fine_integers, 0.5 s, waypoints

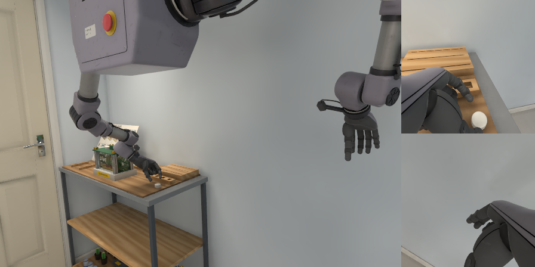R 487 -386 268, 0 0 -100, 100 0 0, 96, tips 15 -12 123, 26 105 124, 5 106 125, -16 106 122, -40 102 103. L 390 460 57, -4 -57 -82, -99 -9 11, 27, tips 15 -17 124, 23 -76 125, 5 -44 74, -11 -40 66, -27 -38 59. Base. Camera -376 -542 453, 74 66 -14, 66 -75 -4
48720,-38645,26809,-22216,-22212,-3,9600,1502,-1205,12306,2592,10542,12444,500,10633,12532,-1610,10618,12174,-3972,10202,10319,38979,46032,5706,19634,-17282,5009,2739,1498,-1729,12429,2309,-7582,12539,500,-4355,7387,-1130,-3990,6555,-2708,-3774,5912,0,0,0

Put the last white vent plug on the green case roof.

48716,-38646,26808,-22215,-22214,0,9600,1499,-1201,12307,2591,10539,12445,500,10631,12533,-1610,10615,12175,-3972,10200,10320,38980,46019,5697,19630,-17285,5012,9445,1480,1220,12317,2611,-10223,12554,500,-10058,12628,-1157,-3991,6521,-2724,-3766,5876,-6,11,0
